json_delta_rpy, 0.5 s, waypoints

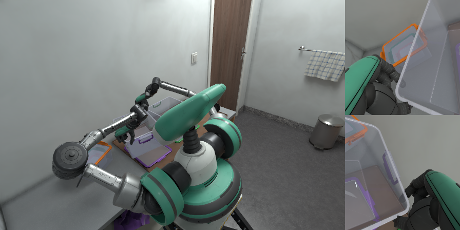R 608 -161 247, 2 0 -100, 88 48 2, 12, tips 14 29 123, 15 66 124, 7 46 63, -10 43 56, -22 41 51. L 429 80 246, 0 -1 -100, -88 -48 1, 13, tips 13 -27 123, 15 -66 124, 7 -45 62, -10 -43 56, -22 -42 51. Base. Camera -276 429 866, 61 -59 -54, -72 -69 -6

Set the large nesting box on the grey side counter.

{"right": {"position": {"x": -109.9, "y": 102.3, "z": 28.1}, "rotation": {"roll": 0.6, "pitch": -0.8, "yaw": -28.3}, "grip": 0.00, "thumb": {"thumb_x": 7.7, "thumb_y": 12.0, "thumb_z": -3.0}, "index": {"index_x": 2.4, "index_y": -13.9, "index_z": -3.9}, "middle": {"middle_x": 0.0, "middle_y": 0.1, "middle_z": 0.0}, "ring": {"ring_x": -0.1, "ring_y": 0.3, "ring_z": -0.2}, "little": {"little_x": 0.4, "little_y": 0.0, "little_z": 0.0}}, "left": {"position": {"x": 25.7, "y": 151.0, "z": 28.0}, "rotation": {"roll": 1.0, "pitch": -2.3, "yaw": -28.3}, "grip": 0.00, "thumb": {"thumb_x": 8.4, "thumb_y": -15.8, "thumb_z": -4.0}, "index": {"index_x": 2.2, "index_y": 12.5, "index_z": -3.2}, "middle": {"middle_x": 0.0, "middle_y": 0.0, "middle_z": -0.1}, "ring": {"ring_x": -0.4, "ring_y": 0.4, "ring_z": -0.5}, "little": {"little_x": 0.5, "little_y": 0.5, "little_z": 0.4}}, "base": {"forward": 0.0, "left": -0.3, "turn_left": 0.0}}
